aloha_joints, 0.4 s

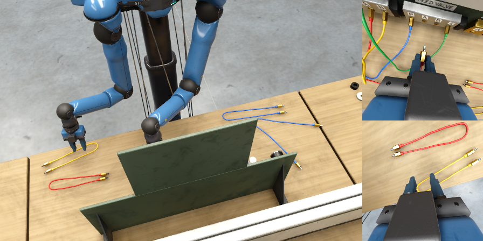R joints 59 -4 122 12 -108 -44, 298 -491 132, 25 -4 -97, -17 -98 0, 38. L joints -46 24 86 -18 -92 43, 520 -135 151, 42 1 -91, 1 -100 -1, 15. Torso joints 833. Base. Camera 1206 -140 1473, -57 10 -82, 24 97 -6
[-0.798, 0.422, 1.494, -0.318, -1.606, 0.743, 0.16, 1.027, -0.068, 2.125, 0.207, -1.878, -0.771, 0.40, 0.833, 0.000, 0.000, 0.000]

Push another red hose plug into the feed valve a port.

[-0.765, 0.435, 1.352, -0.302, -1.467, 0.753, 0.00, 1.028, -0.068, 2.125, 0.207, -1.878, -0.772, 0.40, 0.833, 0.000, 0.000, 0.000]
